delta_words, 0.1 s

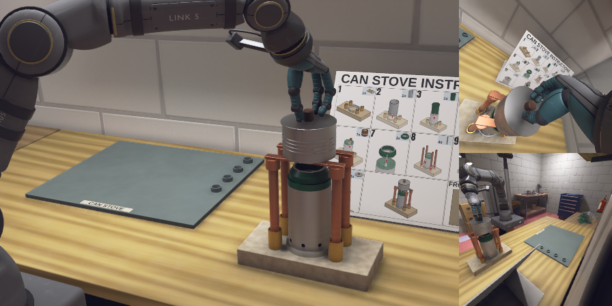R 114 292 922, 0 100 2, 76 -1 65, 29, tips 12 18 104, 18 60 106, 3 59 105. Base. Camera 573, -2 36 93, 100 5 0

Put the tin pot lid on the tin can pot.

R up 4 open 1t500500500i500500500m500501500
